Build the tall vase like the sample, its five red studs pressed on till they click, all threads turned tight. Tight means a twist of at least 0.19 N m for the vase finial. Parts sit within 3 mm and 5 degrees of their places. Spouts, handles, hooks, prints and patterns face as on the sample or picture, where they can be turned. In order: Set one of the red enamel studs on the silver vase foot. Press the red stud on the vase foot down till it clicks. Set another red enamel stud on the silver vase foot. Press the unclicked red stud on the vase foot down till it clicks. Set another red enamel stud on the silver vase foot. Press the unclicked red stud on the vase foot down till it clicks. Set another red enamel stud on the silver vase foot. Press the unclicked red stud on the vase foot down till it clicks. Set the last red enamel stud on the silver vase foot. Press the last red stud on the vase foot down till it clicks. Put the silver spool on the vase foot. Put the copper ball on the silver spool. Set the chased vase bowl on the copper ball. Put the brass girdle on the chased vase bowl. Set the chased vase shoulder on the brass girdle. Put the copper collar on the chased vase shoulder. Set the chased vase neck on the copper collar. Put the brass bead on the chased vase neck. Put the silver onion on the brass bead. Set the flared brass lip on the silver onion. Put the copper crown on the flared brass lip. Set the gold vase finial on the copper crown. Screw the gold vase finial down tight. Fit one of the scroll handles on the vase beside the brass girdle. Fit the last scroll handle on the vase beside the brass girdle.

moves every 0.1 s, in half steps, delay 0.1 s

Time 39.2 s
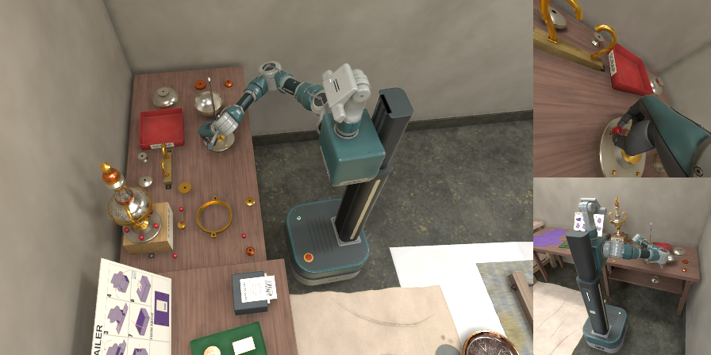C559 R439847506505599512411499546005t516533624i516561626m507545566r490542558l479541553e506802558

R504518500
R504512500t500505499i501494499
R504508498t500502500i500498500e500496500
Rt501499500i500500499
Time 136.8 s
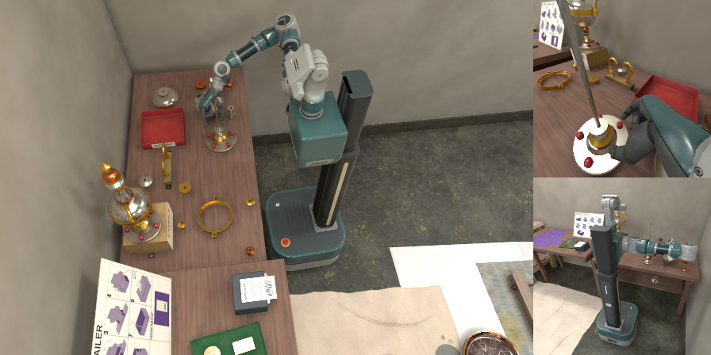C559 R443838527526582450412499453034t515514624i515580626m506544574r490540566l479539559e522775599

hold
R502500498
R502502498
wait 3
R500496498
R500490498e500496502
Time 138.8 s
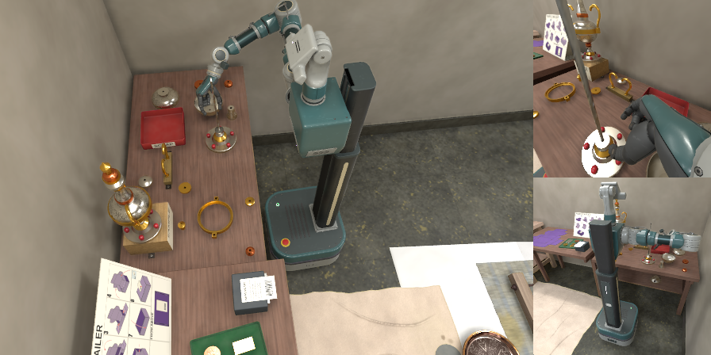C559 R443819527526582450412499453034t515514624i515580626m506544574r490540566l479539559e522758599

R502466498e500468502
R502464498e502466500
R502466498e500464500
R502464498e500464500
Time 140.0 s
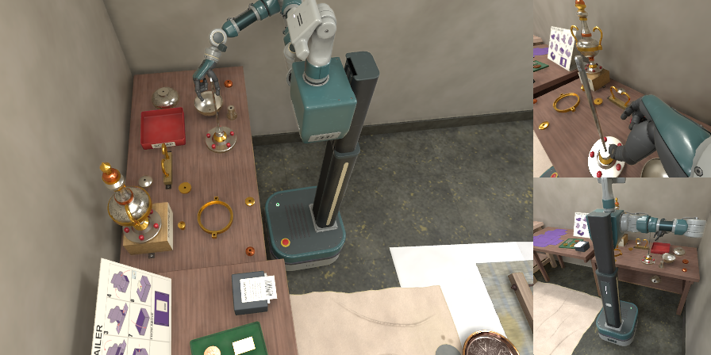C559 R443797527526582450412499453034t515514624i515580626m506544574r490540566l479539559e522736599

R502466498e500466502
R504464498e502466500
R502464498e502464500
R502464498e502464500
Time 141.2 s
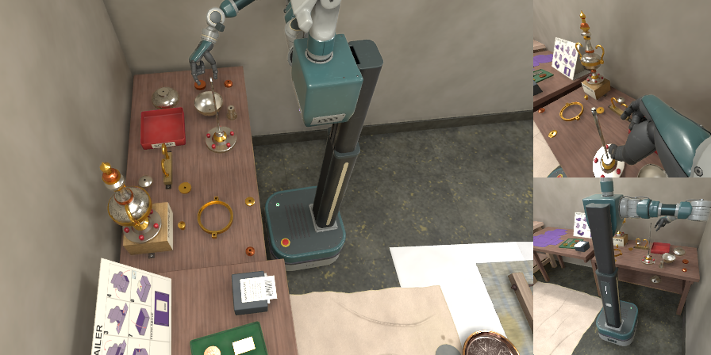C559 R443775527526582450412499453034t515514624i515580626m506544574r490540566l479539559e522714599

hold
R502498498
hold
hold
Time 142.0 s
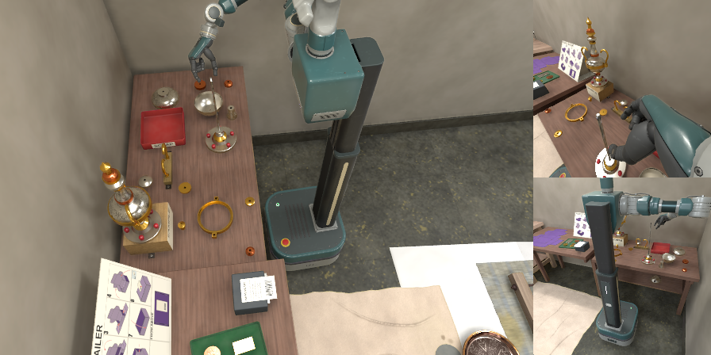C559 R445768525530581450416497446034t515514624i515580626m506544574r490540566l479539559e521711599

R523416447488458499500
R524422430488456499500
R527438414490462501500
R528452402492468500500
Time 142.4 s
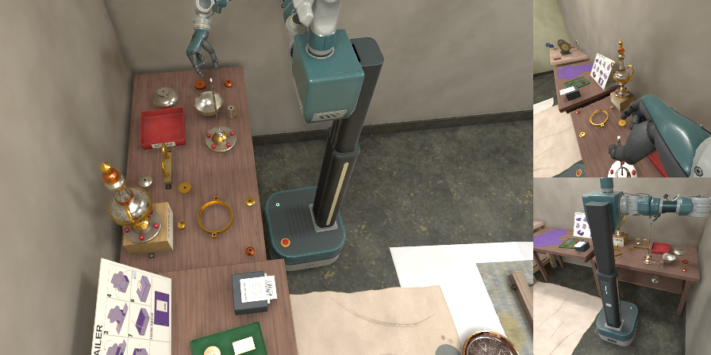C559 R449753516543578453433492426034t515514624i515580626m506544574r490540566l479539559e513712598

R528468396496474500500
R526482392496478502500e422500475
R523494390496482504500e420496469
R523502388498486504500
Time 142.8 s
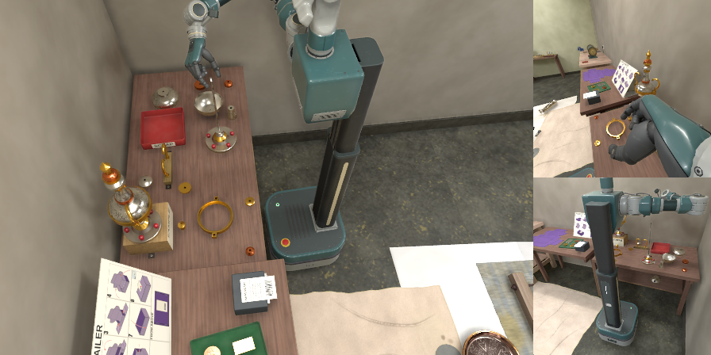C559 R455746495551576460450489414034t515514624i515580626m506544574r490540566l479539559e498712594

R523508388500490504500t500499500
R523510390498490506500
R523512390498490506500
R521512391500492506500e418494431
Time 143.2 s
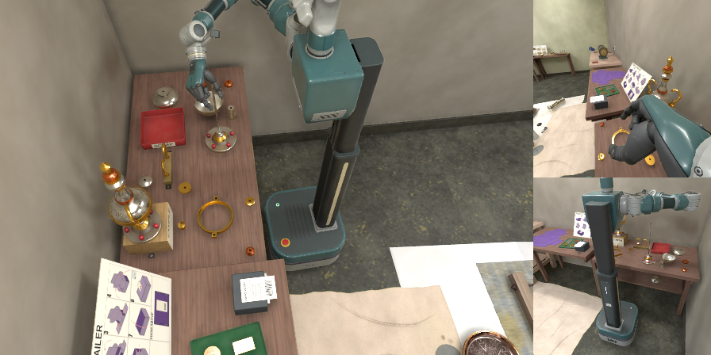C559 R460747469552578465460486409034t515513624i515580626m506544574r490540566l479539559e475713580

R521510389500492506500e419486423
R521510391498490506500e425490414
R523512390498490506500
R521512391498490506500
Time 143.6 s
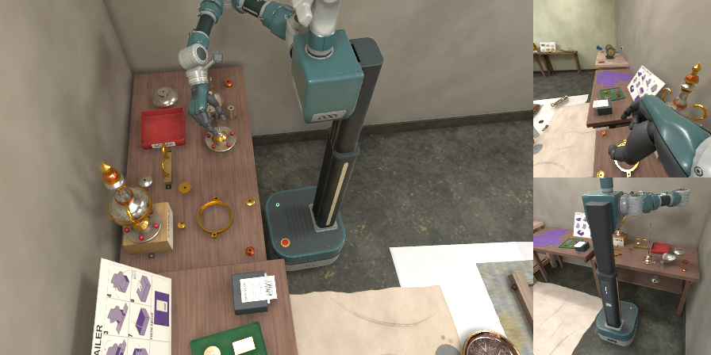C559 R464750445552580469468485407034t515513624i515580626m506544574r490540566l479539559e458710561

R524518392498492506500e446496395
R522528394498492504500e454500395
R522540398500492506500
R522552404502492506500
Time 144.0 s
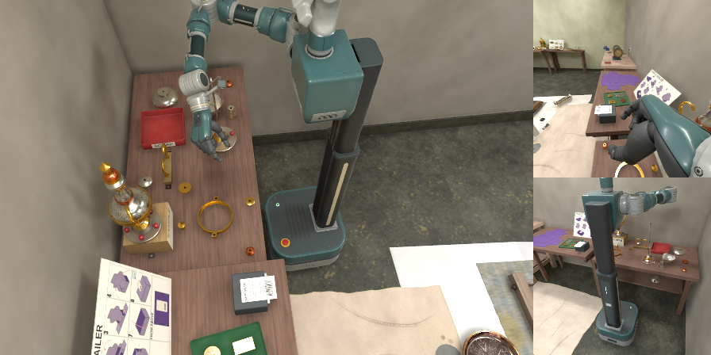C559 R467754426551581472474484405034t515513624i515580626m506544574r490540566l479539559e449710544

R521566415502494504500
R519576425502496504500e489532411
R518586439504498506500
R517594449504500506500
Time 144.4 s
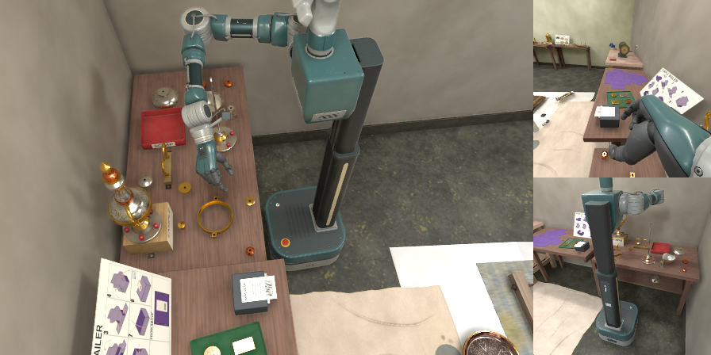C559 R472770405550584477480485403034t515513624i515580626m506544574r490540566l479539559e444716518

R516600459506500504500
R514604467506500502500e509554447
R512606473506502502500
R511608477506502504500
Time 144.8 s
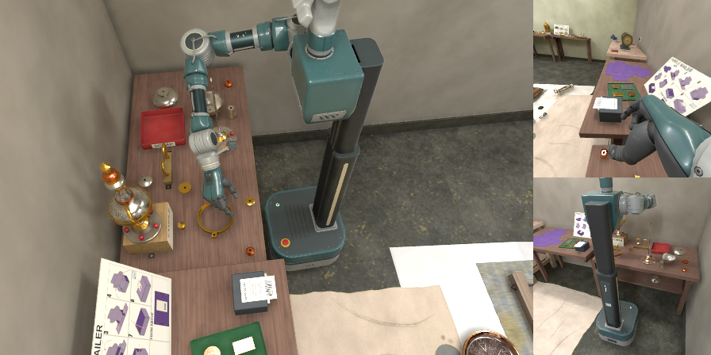C559 R474792397548585481481489402034t515513624i515580626m506544574r490540566l479539559e446728506

R513608479506502504500
R513606479508502504500e527566456
R513606477508502504500e533566456
R511606475506502502500e544582463
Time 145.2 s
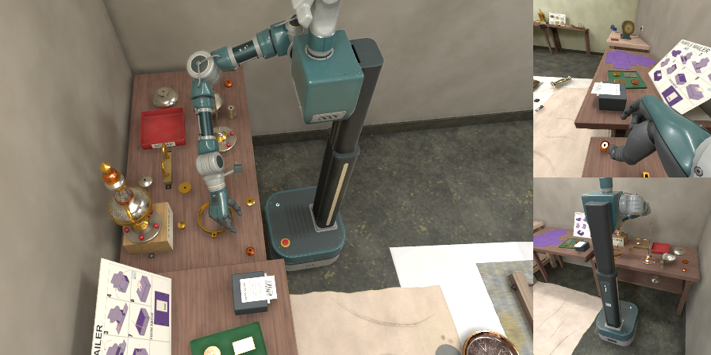C559 R476812393547587485480493402034t515513624i515580626m506544574r490540566l479539559e450739499

R513606477506502502500e558602472
R511598479506502504500e569604476
R509580485506502504500e565582478
R507558490e551554481
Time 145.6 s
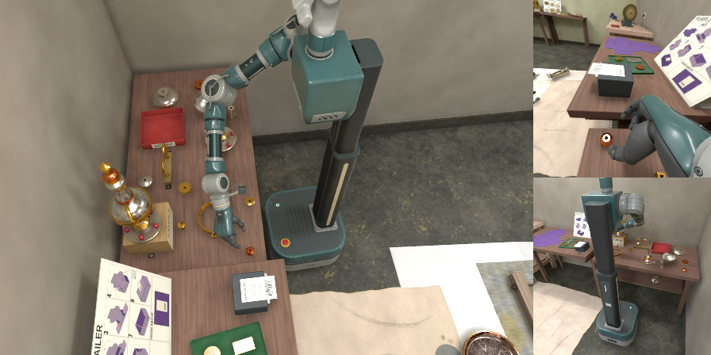C559 R478836388546588489479498402034t515513624i515580626m506544574r490540566l479539559e465763492

R506532494502500502500e529528488
R502510498e510508495
hold
hold
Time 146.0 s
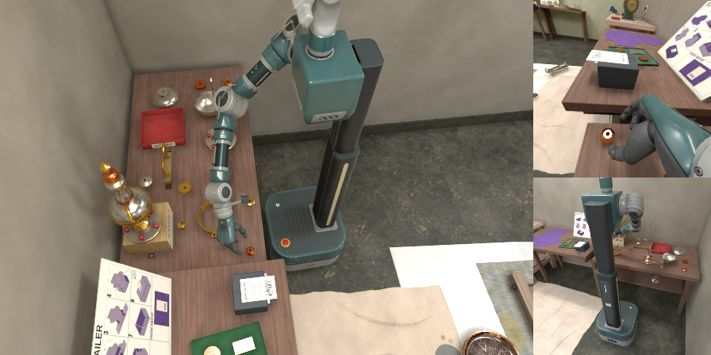C559 R479842387545589490479500402034t515513624i515580626m506544574r490540566l479539559e469766490

hold
hold
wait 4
R500498502
hold
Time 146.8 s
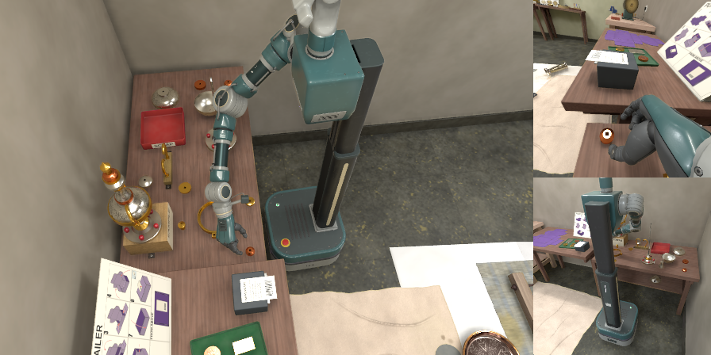C559 R479842387545589490479500402034t515513624i515580626m506544574r490540566l479539559e469766490

hold
R504500500
R506504500
R514522497
R520540495e541536487
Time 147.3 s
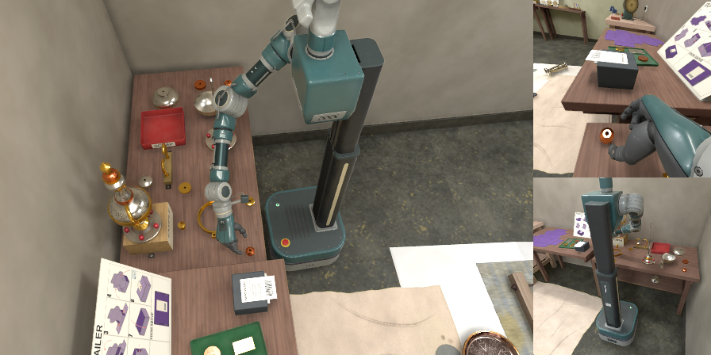C559 R479842387545589490479500402034t515513624i515580626m506544574r490540566l479539559e469766490

R524546493e551544487
R524542495e549538485
R520534497e537524486
R516528497e525514486
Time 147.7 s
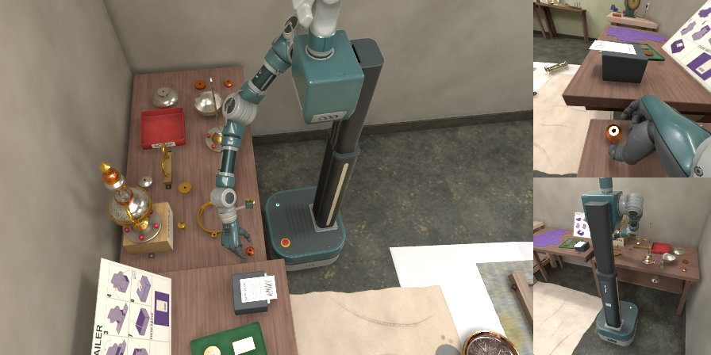C559 R483851386545589490479500402034t515513624i515580626m506544574r490540566l479539559e478774487

R510516497e513506491
Re504502496
hold
Rt500503500i500497500
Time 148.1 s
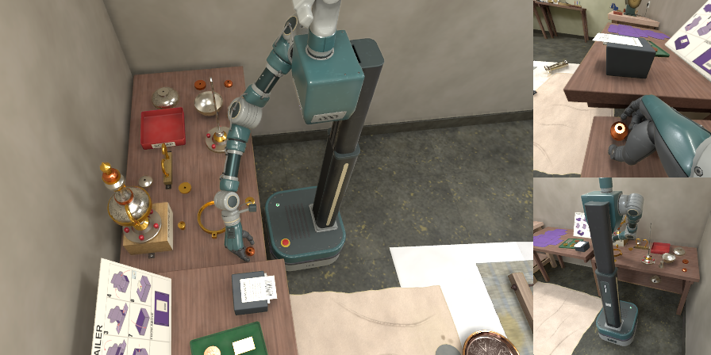C559 R485855385545589490479500402034t515513624i515580626m506544574r490540566l479539559e481775486

Rt500505500i500495500
Rt500505500i500495500
Rt500504500i500494500
Rt500504500i500494500
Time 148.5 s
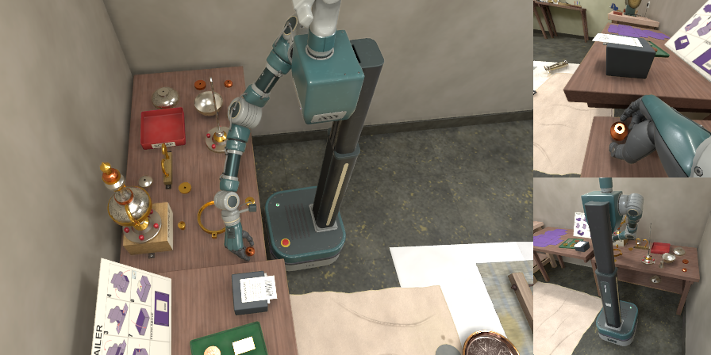C559 R485855385545589490479500402027t515518624i515575626m506544574r490540566l479539559e481775486

Rt500504500i500494500
Rt500504500i500494500
Rt500504500i500494500
Rt500504500i500496500
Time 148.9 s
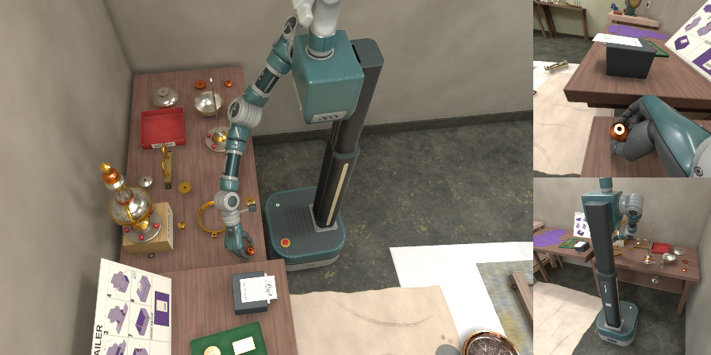C559 R485855385545589490479500402020t515521625i515569626m506544574r490540566l479539559e481775486

Rt500504499i500494498
Rt500510498i501489497m500500497r500500497l500501498
Rt501515497i502485496l501500497
Rt501515497m500500497r500500497
Rt501516497i502485496m500500497r500500497l501501498
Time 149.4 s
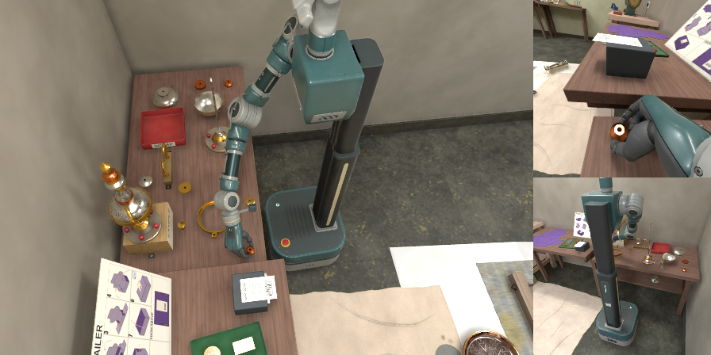C559 R485855385545589490479500402019t515522624i515567625m506544572r490540564l479539557e481775486

Rm500500497r500500497l501500498
Rm500500497l500500498
Rm500500497r500500497l500500498
R500494500
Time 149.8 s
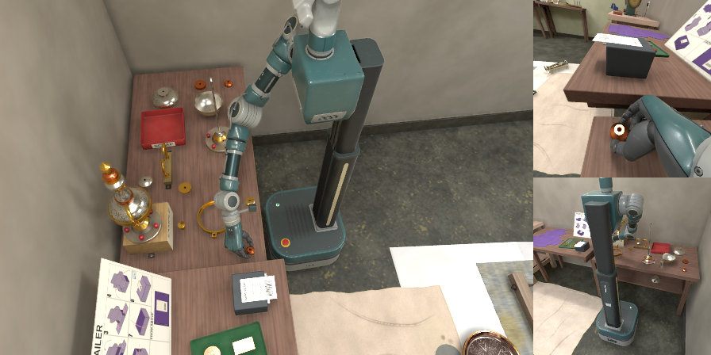C559 R485855385545589490479500402019t515522624i515567626m506544569r490540561l479539555e481775486

R500474500m500500497r500501497l500501498
R502448502500498498500
R498426506500490498500m500500497r500501498l500501498e468486528
R494410508500480500500e463478522
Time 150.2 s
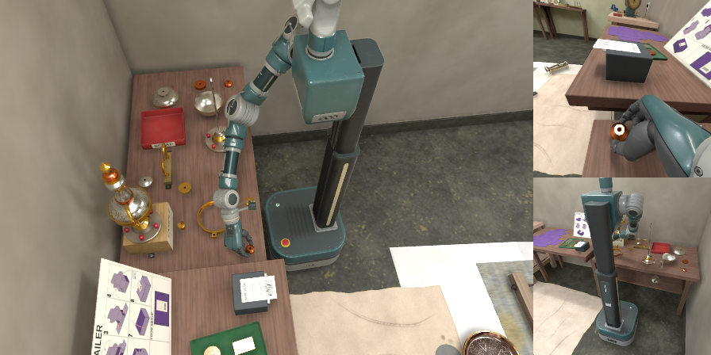C559 R485849385546588490480500402019t515522624i515567625m506544565r490540558l478540553e478774488

R489400511500468500500e459464511
R487394515500456500500t502515496m500501499r500501499l500501499e454450497
R485392517500452500500e453440485
R485392517500452500500e459438480
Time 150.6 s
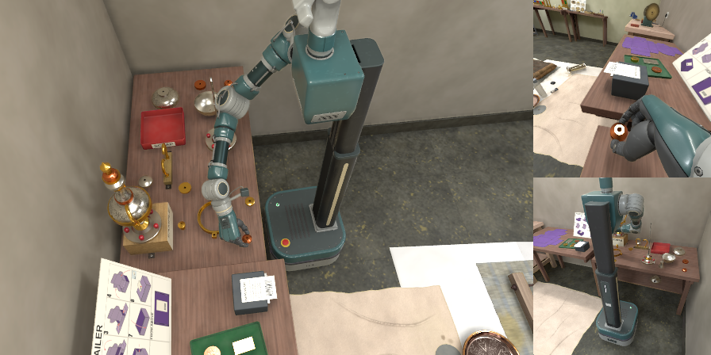C559 R483829388546589500501500400019t515522624i515567625m506544563r490541557l478541551e469767491

R481392521500454498500t502515497r500502499e465444482
R478396529500460498500e467448490
R470402538500468498500e468450504
R463410546500476500500e471460516
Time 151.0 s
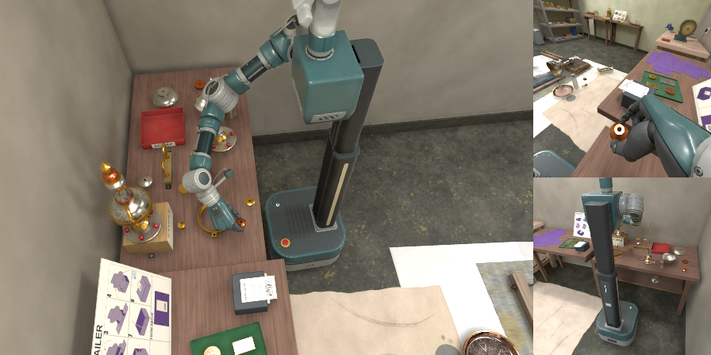C559 R477804395543589516536500407019t515522624i515567625m506545563r490543556l478542551e459752489

R457416555500484500500e472468530
R452422561500490498500
R448428565502498498500
R444436568502504500500
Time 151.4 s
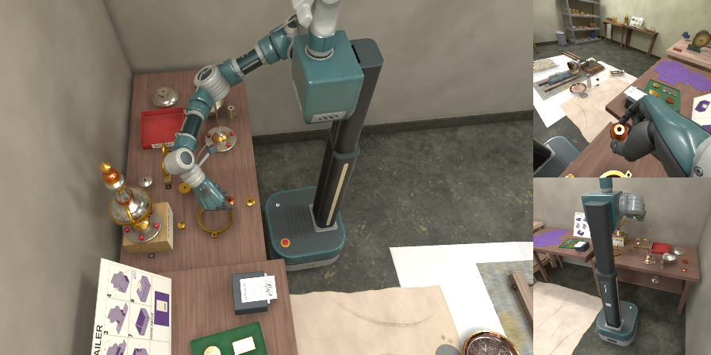C559 R467787407541589520545500411019t516522624i515567625m506545563r490543555l478542551e453745499

R442442572500510500500
R442448576500512500500
R445452581502514500500e487472577
R449454585502514500500e491472581
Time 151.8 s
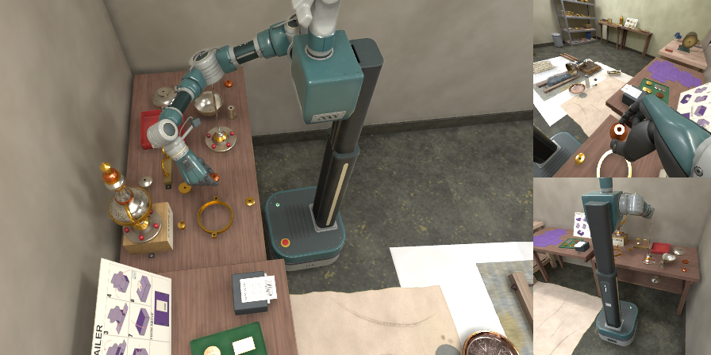C559 R456776421542589518539500408019t516522624i515567625m506545563r490543555l478542551e450742510

R455456589500514498500e497476584
R460460593500514500500
R466466598502514500500
R474470600502514500500
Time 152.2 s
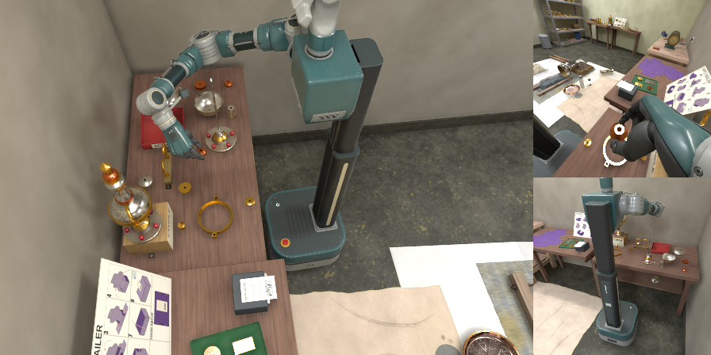C559 R444766443544589513528500404019t516522624i515567625m506545563r490543555l478542551e450736534

R480474601500514500500
R484478605500514500500e532486590
R490482607500514498500e538484590
R494486607502514500500e543484588
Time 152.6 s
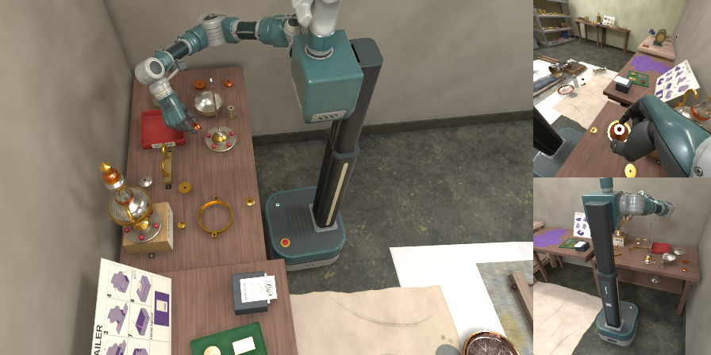C559 R440761462545589508519500402019t516522624i515567625m506545563r490543555l478542551e455734549

R496488606502512500500e549486583
R497486608502512500500e553484577
R499488608500512500500e557484573
R499488608500512500500e556484565
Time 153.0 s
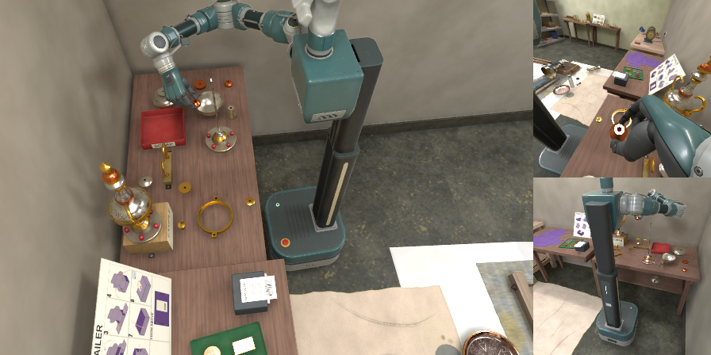C559 R439759486546589504509500400019t516522624i515567625m506545563r490543555l478542551e465730567

R498488606500512498500e556480559
R498488600502512498500t500515497e553478551
R499490580502510500500e542482537
R499492556e530488524
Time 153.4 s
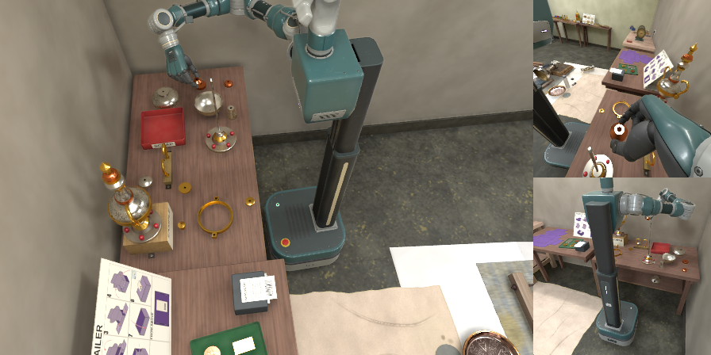C559 R438756511547588499498500400019t515522624i515567625m506545563r490543555l478542551e480725582

R502496528500502500500
hold
R502500496502500500500
hold
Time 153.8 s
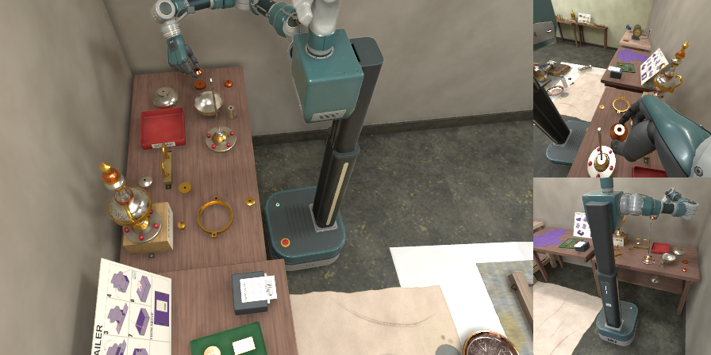C559 R437755517547588498496500400019t514522624i515567625m506545563r490543555l478542551e482724584

hold
hold
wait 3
R504498496
hold
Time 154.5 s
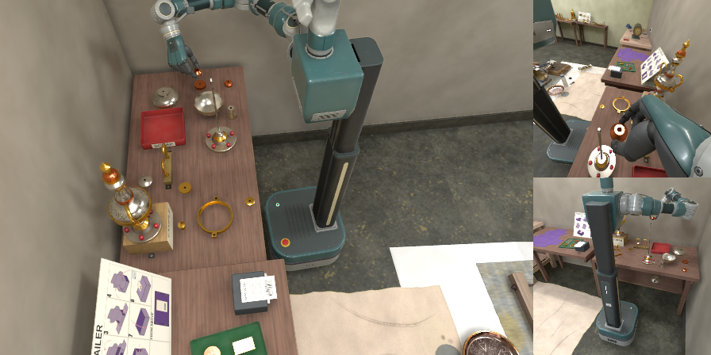C559 R437756516547588499496500400019t514522624i515567625m506545563r490543555l478542551e481724584

Rt502515497i502486496
hold
hold
R520502497
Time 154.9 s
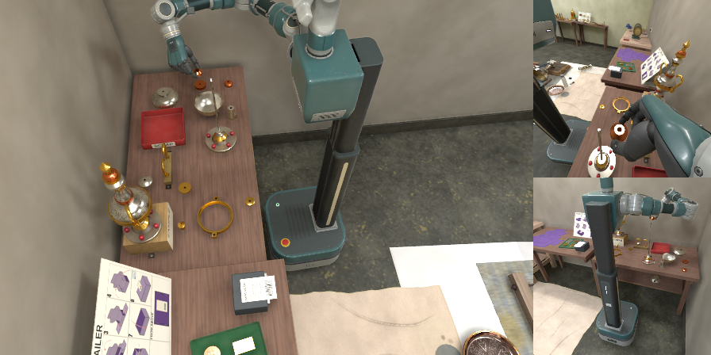C559 R438756516547588499496500400019t515522624i515567625m506545563r490543555l478542551e481724584

R538504498
R550504497502500502500
R550504497
R536508496
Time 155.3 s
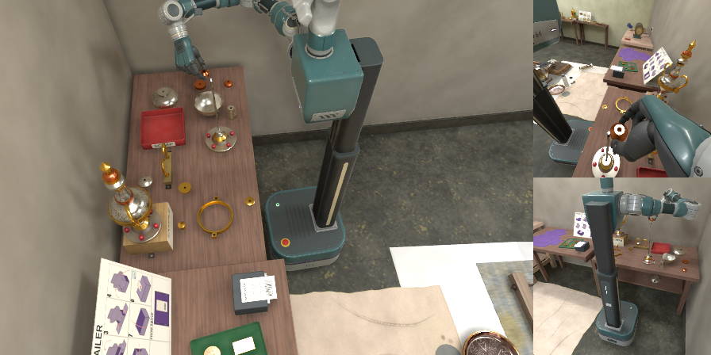C559 R445757516546589499497501400019t515522624i515567625m506545563r490543555l478542551e486723587

R522512497
R510514497
R504514498
hold
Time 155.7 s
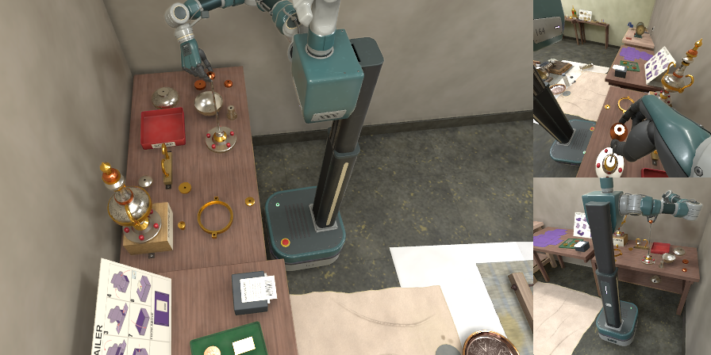C559 R449760516546589499496501400019t515522624i515567625m506545563r490543555l478542551e489723589

R504502498
hold
hold
hold
